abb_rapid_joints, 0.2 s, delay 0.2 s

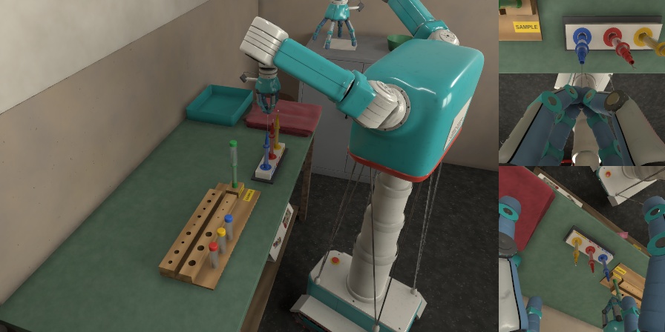R joints 113 51 -68 103 121 -101 -19, 359 -110 477, 0 0 -100, -19 98 0, 126, tips 0 -73 123, 72 0 123, 0 72 123, -72 0 123. L joints 114 54 -109 106 -65 66 37, 436 180 291, -1 0 -100, 91 -42 -1, 0, tips 0 5 123, 5 0 124, 0 -7 124, -6 0 124. Torso joints 507. Base. Camera -255 1131 903, 51 -63 -59, -78 -63 -1
T_ROB_R: MoveAbsJ [112.6,50.7,-67.5,103.0,121.5,-100.7,-19.2], vmax, fine, tool0;
T_ROB_R: g_MoveTo 126.1;
T_ROB_R: Set_thumb [0.0,-72.6,123.2];
T_ROB_R: Set_index [72.4,0.0,123.3];
T_ROB_R: Set_middle [0.0,72.4,123.3];
T_ROB_R: Set_ring [-72.4,0.0,123.3];
T_ROB_L: MoveAbsJ [114.0,54.2,-109.2,105.7,-64.5,65.9,36.8], vmax, fine, tool0;
T_ROB_L: g_MoveTo 0.0;
T_ROB_L: Set_thumb [0.0,4.6,123.1];
T_ROB_L: Set_index [5.0,0.0,123.9];
T_ROB_L: Set_middle [0.0,-7.4,123.7];
T_ROB_L: Set_ring [-6.4,0.0,124.3];
Set_torso [506.8];
Set_base [0.0,0.0,0.0];

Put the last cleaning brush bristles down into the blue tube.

T_ROB_R: MoveAbsJ [112.7,50.7,-67.5,102.9,121.5,-100.8,-19.2], vmax, fine, tool0;
T_ROB_L: MoveAbsJ [107.1,49.9,-112.9,105.7,-72.0,57.7,40.4], vmax, fine, tool0;
T_ROB_L: g_MoveTo 0.3;
T_ROB_L: Set_thumb [0.0,3.0,122.2];
T_ROB_L: Set_index [2.4,0.0,122.3];
T_ROB_L: Set_middle [0.0,-3.7,122.9];
T_ROB_L: Set_ring [-3.4,0.0,123.3];
Set_torso [505.9];
Set_base [0.1,0.0,0.0];
